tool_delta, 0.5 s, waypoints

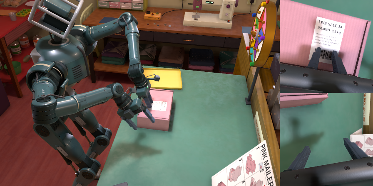R 12 833 882, 59 80 -11, 79 -60 -16, 90. L 49 899 1107, 35 94 -6, -19 1 -98, 30. Base. Camera 1848, 0 60 80, 100 1 0

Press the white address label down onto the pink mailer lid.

R501501502501500500500 L499500506501499500501 B500500500
